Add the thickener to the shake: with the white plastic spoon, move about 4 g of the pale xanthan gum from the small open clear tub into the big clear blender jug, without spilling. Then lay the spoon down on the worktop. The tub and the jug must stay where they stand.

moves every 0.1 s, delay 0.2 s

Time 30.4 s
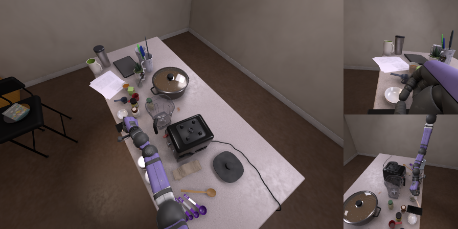C560 R423678334442580519484467593000t517536604i519558604m507535581r492531573l482531566e498637227

R490487508512499485500t500497500m500501502r499501503l500501502
R492486509512500485500m500500502r500500502l501501502
R495485510512501484500t500499499i500501500
R497485510511501484500
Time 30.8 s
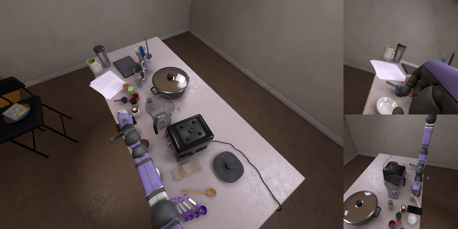C560 R420673338459585532475456586006t517529604i518566605m506536584r491532577l482532570e493635228

R499484510510502484500m500500502
R501482510510502484500
R503480510510503483500m500500501
R506479511509504483500
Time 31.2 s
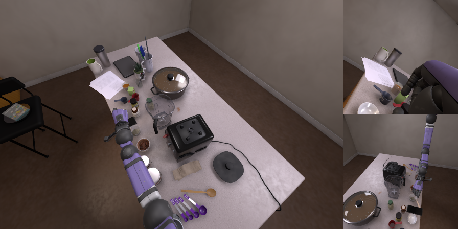C560 R420666342479586546465450579007t517529604i518566605m506536587r491531578l482532570e487632228

R508477510508505483500
R511476509506506482500
R513473508505506482500
R514469507504507482500
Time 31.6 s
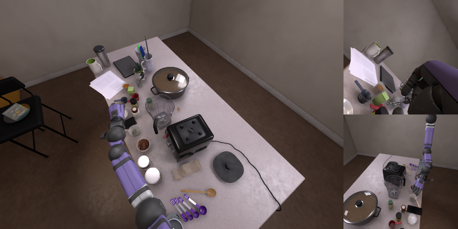C560 R424657347504583556458450576007t517529604i518566605m506536587r491531578l482532570e481629230

R516464504502508483500
R515459502500508484500
R513455498498508486500
R510455495496507488500
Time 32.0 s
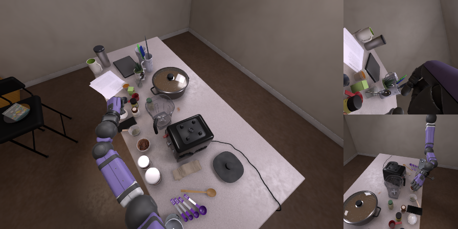C560 R431643349528577557455458579007t517529604i518566605m506536587r491531578l482532570e474623233

R505463493496505493500
R503475495497504496500
R501489496498502498500
hold
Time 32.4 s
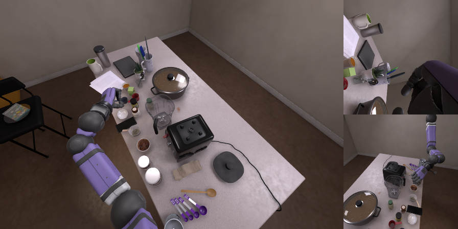C560 R435628346541575551457467584007t517529604i518566605m506536587r491531578l482532570e467615235

hold
hold
B500501500
B499507497
B497517490
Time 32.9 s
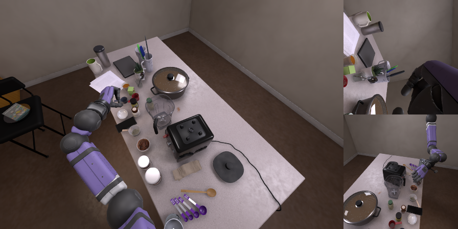C560 R435627346542576550457468584007t517529604i518566605m506536587r491531578l482532570e466614236

B494531483
B490543477
B487554472
B485561467
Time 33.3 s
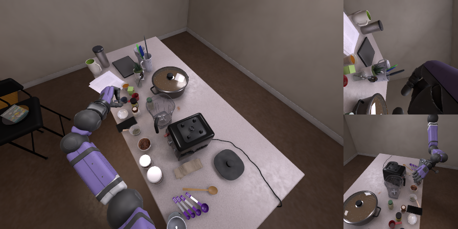C560 R438630343542576550458468585007t517529604i518566605m506536587r491531578l482532570e467618232

B483565465
B481565464
B480562465
B480557468
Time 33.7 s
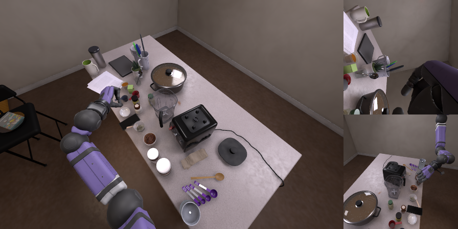C560 R436625350543576549460468586007t517529604i518566605m506536587r491531578l482532570e462612237

B481550472
B483540477
B487529483
B493516491
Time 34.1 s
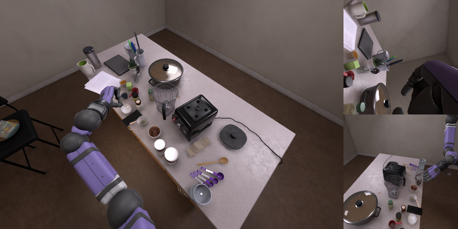C560 R434626350543576550458468585007t517529604i518566605m506536587r491531578l482532570e463613238

hold
hold
hold
hold
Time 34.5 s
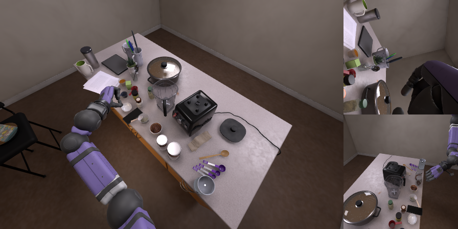C560 R436629348542576550458468585007t517529604i518566605m506536587r491531578l482532570e467616237

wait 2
R500502500
R500507500e500507500
R500514500e500514500
R500519500e500520500
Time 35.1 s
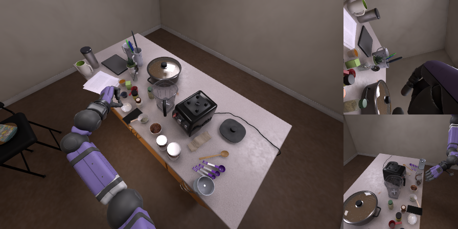C560 R436628347542576551457467584007t517529604i518566605m506536587r491531578l482532570e468616237

R500522500e500522500
R500527500e501524499
R500528500e501524499
R500524500e501523500
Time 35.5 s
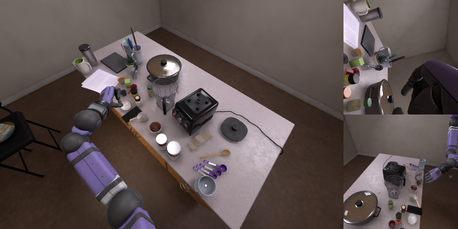C560 R437630347542576551457468584007t517529604i518566605m506536587r491531578l482532570e468619237

R500522500e500523500
R500522500e500523500
R500523500e500523500
R500522500e500523500
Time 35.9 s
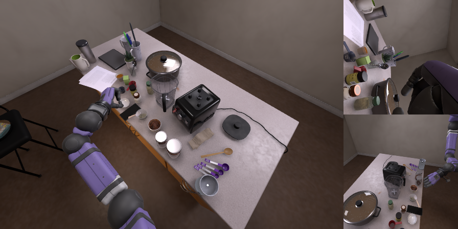C559 R435631348542576550457467584007t517529604i518566605m506536587r491531578l482532570e467618237

R500523500e500523500
R500523500e500523500
R500523500e500523500
R500522500e500523500
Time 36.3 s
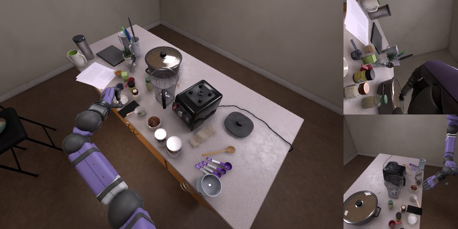C559 R435628350542576550457468584007t517529604i518566605m506536587r491531578l482532570e466615239

R500522500e500523500
R500522500e500523500
R500524500e500523500
R500522500e500522500
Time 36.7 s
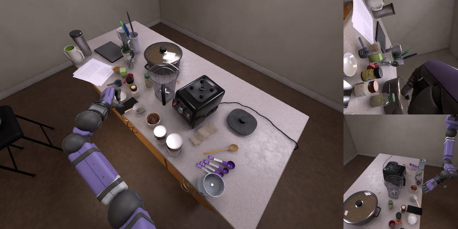C559 R438632347542576551457468584007t517529604i518566605m506536587r491531578l482532570e470619237

R500522500e500522500
R500520500e500522500
R500518500e499521501
R500513500e499517501
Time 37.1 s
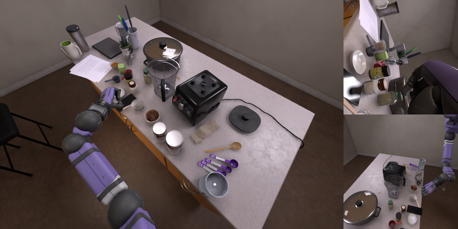C559 R433630352542576550458467584007t517529604i518566605m506536587r491531578l482532570e464618241

hold
R500502500
hold
hold
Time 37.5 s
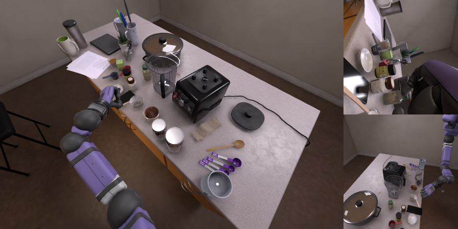C560 R435627347542576550457467584007t517529604i518566605m506536587r491531578l482532570e466614237

hold
R500501500
R498506502
R496512504499501501500
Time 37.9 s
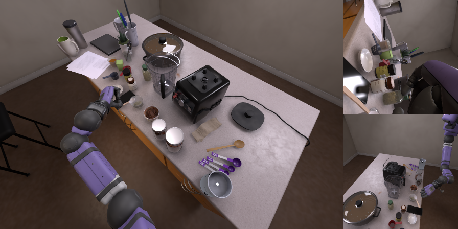C560 R435627347542576550457468584007t517529604i518566605m506536587r491531578l482532570e466614237

R492521508498502503500
R490528511498503504500
R489534512497503504500
R490534511497503504500
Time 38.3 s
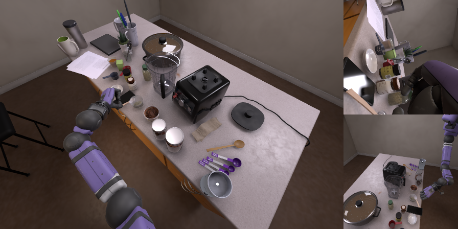C560 R432635350541578548460468586007t517529604i518566605m506536587r491531578l482532570e465612238

R494527510498502504500
R499521507
R503516505
R505513503
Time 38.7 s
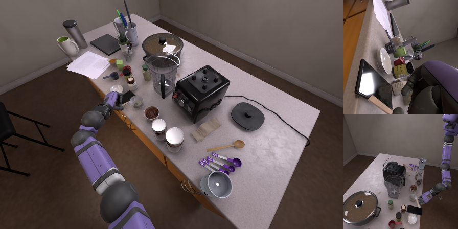C560 R430647354539581544465469588007t517529604i518566605m506536587r491531578l482532570e464607242

R506511503
R506511503
R504508502
R503505501
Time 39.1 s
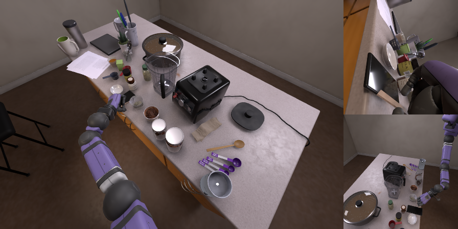C560 R432651355538581544464469588007t517529604i518566605m506536587r491531578l482532570e465608243

R501503500
hold
hold
hold
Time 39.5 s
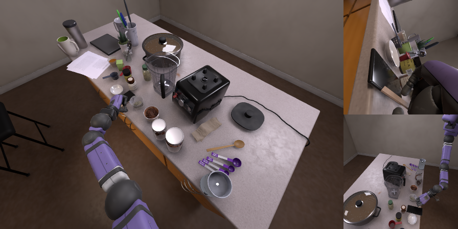C560 R432653355538581544464469588007t517529604i518566605m506536587r491531578l482532570e466608243

R499500500
R498501500500501500500
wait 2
R500500500
hold
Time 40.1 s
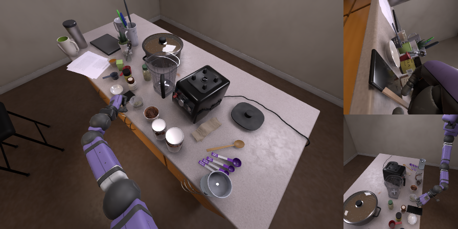C560 R432653355539581544465469588007t517529604i518566605m506536587r491531578l482532570e465607243

Rt500504500i500496499
Rt500505500i500495499
hold
Ri501495499
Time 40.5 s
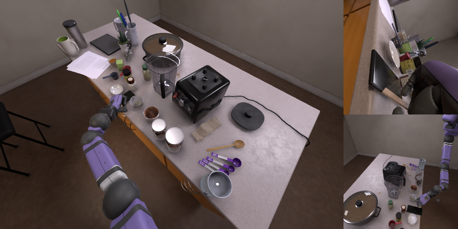C560 R432653355539581544465469588003t517531604i518564605m506536587r491531578l482532570e465607243

Rt500502500i501495499
hold
Rt500503500i500496499
Rt500503500i500496499
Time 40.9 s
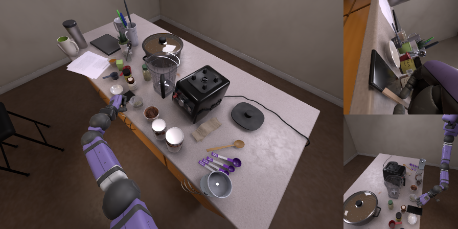C560 R432653355539581544465469588000t517535604i519558604m506536587r491531578l482532570e465607243

Rt500503500i500496499
Rt500500499i500499500
Rt501501498i501497498m500499498r500499498l501500499
Rt501504497i501496497m500498496r500499496l501499496
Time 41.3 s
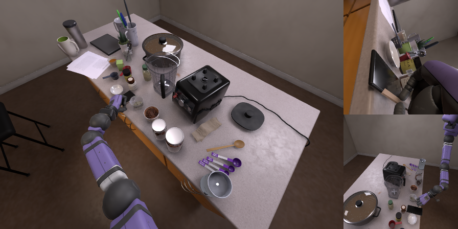C560 R432653355539581544465469588000t517537604i519555603m506536587r491531578l482532570e465607243

Rm500498496l502499496
Rt500504499i500497499m500498496r500499496l502499496
Rm500498496r500499496l501499496
Rm500498496r500499496l501499496
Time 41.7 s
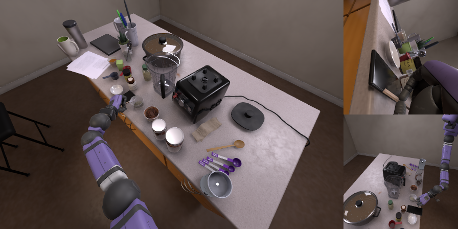C560 R432653355539581544465469588000t518539603i520553601m506534583r492530575l483531566e465607243

Rt500504498i500497499m500499496r500499496l501500497
Rm500499496r500499496l501500498
hold
R500500500t501505497m500500497r500499496l500501498
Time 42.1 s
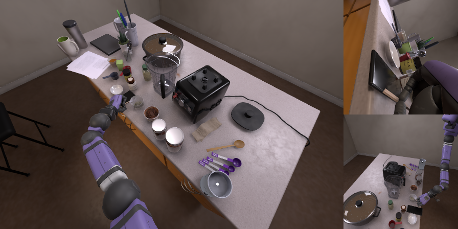C560 R432653355539581544465469588000t517539604i520552601m507532578r492529570l484530561e465607243

R500499500
R500496500m500500497r500500497
R500493500500500501500
R500492501501500502500
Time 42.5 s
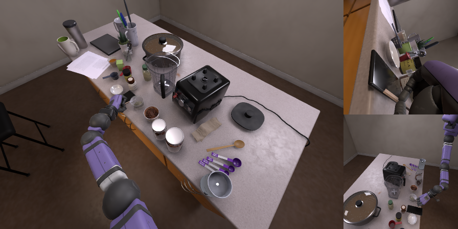C560 R432653355539581544465469588000t518539604i520551601m507532575r492528567l483531559e465607243

R501492502502501504500m500500499r500501498
R502492502503502507500
R502492503504502509500
R503493503504502510500
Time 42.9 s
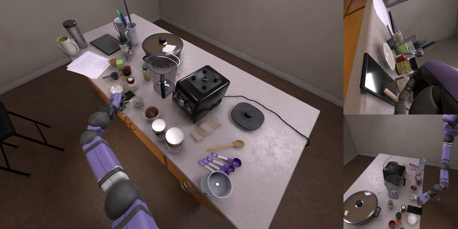C560 R432649356535582545468465588000t518539604i520551601m507532573r492529567l483531559e466609242

R503493504505503510500
R503494504505503511500
R502493504505503511500
R502494503504503510500
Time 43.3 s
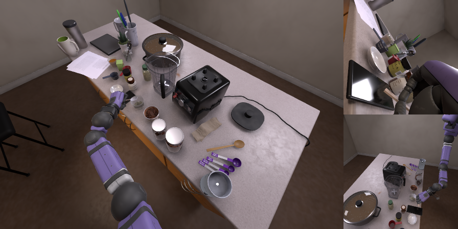C560 R432646357524583550477455586000t518539604i520551601m507532573r492529566l483531559e469613241

R501493503505502510500
R502493503505502510500
R503494503505503511500t501506496i500499500r500500498
R502493504504503511500
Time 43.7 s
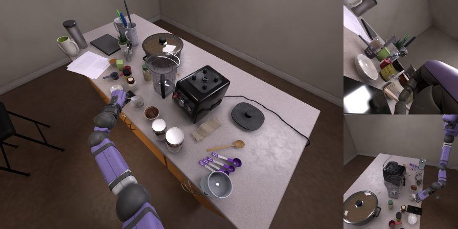C560 R433644359514583554487447584000t518539604i520551601m507532573r492529566l483531559e472616240

R502494504504503510500
R503495503504502508500
R501496501503501506500
hold
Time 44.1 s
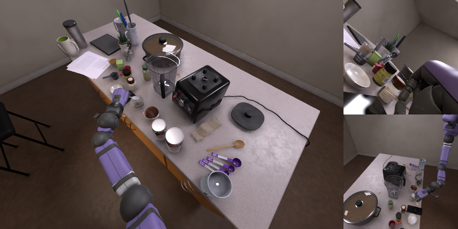C560 R433641360505581559498441581000t518540604i520552602m507532573r492529566l483531559e474618239

hold
R499500501
hold
hold
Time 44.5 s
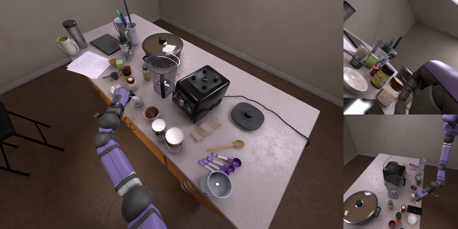C560 R433641360503580559500440580000t518540604i520552602m507532573r492529566l483531559e474619239

R500498500
R500495500e500496500
R500489500e500490500
R500483500e500483500
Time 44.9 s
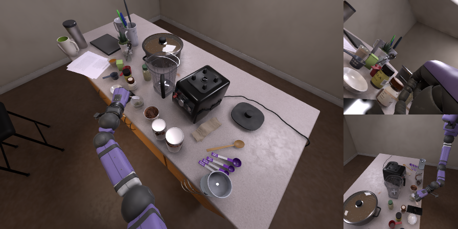C560 R433640361503580559500441580000t518540604i520552602m507532573r492529566l483531559e474618239

R500478500e500479500
R500474500e499477500
R500473500e499477500
R500475500e499477500
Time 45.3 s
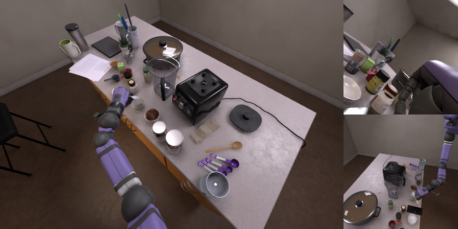C560 R436637363503580560500440580000t518540604i520552602m507532573r492529566l483531559e476616241

R500477500e500477500
R500477500e500477500
R500477500e500477500
R500477500e500477500
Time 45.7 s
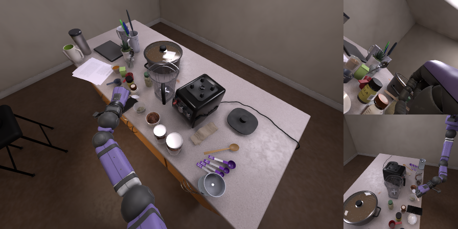C560 R434637363502580560500440580000t518540604i520552602m507532573r492529566l483531559e475618241

R500479500e500477500
R500478500e500477500
R500478500e500477500
R500477500e500477500
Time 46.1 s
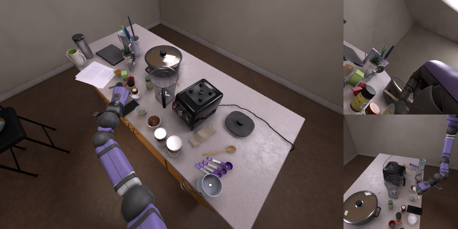C559 R435636361502580559499441580000t518540604i520552602m507532573r492529566l483531559e477616240

R500477500e500477500
R500477500e500477500
R500476500e500477500
R500477500e500477500
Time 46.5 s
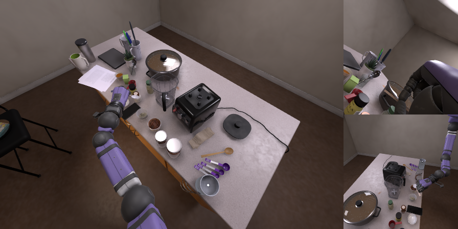C559 R437634363503580560500440580000t518540604i520552602m507532573r492529566l483531559e478614242

R500477500e500477500
R500479500e500477500
R500481500e500478500
R500486500e500481500
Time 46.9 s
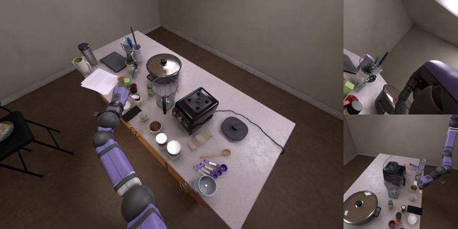C560 R435637361503580560500440580000t518540604i520552602m507532573r492529566l483531559e475617239

R500492500e500488500
hold
hold
hold
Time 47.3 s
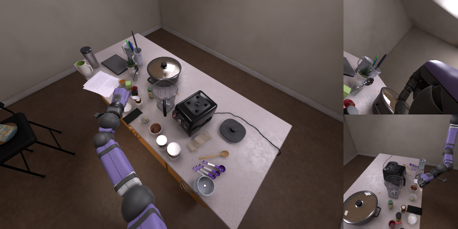C560 R435641361502580559499441580000t518540604i520552602m507532573r492529566l483531559e476619240

hold
B501499500
B503494504
B507484512
B513471521
